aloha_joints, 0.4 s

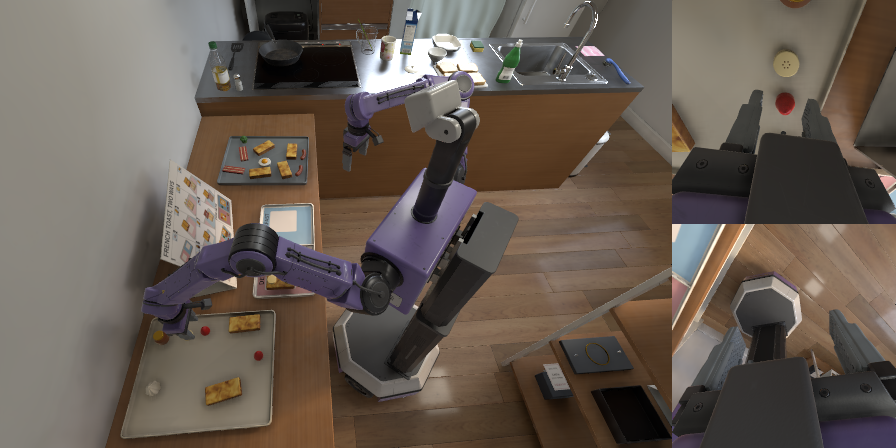R joints 151 53 54 123 -20 -105 91, 379 -190 278, 0 0 -100, 0 -100 0, 94. L joints 132 22 -29 81 26 -57 12, 486 541 72, 0 -1 -100, 63 -78 1, 45. Torso joints 669. Base. Camera -46 565 1044, 33 -50 -80, -82 -57 2
[2.310, 0.385, -0.501, 1.419, 0.452, -0.993, 0.212, 0.48, 2.634, 0.919, 0.949, 2.143, -0.349, -1.838, 1.588, 1.00, 0.669, 0.000, 0.000, 0.000]

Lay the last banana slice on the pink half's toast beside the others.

[2.198, 0.439, -0.463, 1.250, 0.466, -1.044, 0.233, 0.48, 2.635, 0.919, 0.948, 2.143, -0.348, -1.839, 1.588, 1.00, 0.669, 0.000, 0.000, 0.000]
